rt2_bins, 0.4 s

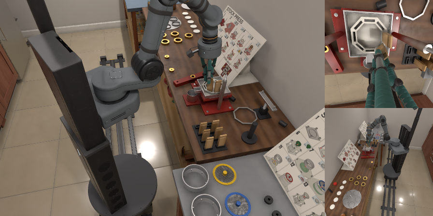R 481 -158 943, 4 -11 -99, 32 -94 11, 14. Base. Camera -219 -708 1648, 42 55 -72, 79 -62 -1

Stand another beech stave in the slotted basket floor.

0 128 128 126 131 130 128 255 128 128 128
